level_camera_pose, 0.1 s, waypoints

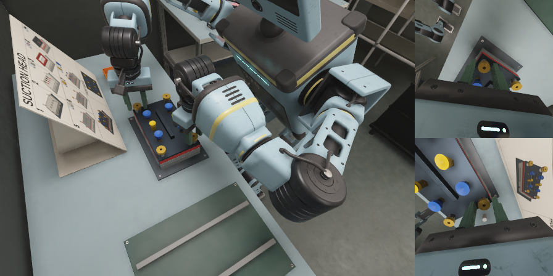R -192 502 507, -1 100 1, -97 -1 -23, 36. L -9 503 393, 0 100 -1, -62 -1 -78, 36. Base. Camera 589, 5 79 61, 100 -6 0
R452626377499600501403499477036 L498626348500600499438499422036 B500500500

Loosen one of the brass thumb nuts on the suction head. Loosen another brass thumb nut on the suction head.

R452625377499600501403499477031 L498625348500600499438499422031
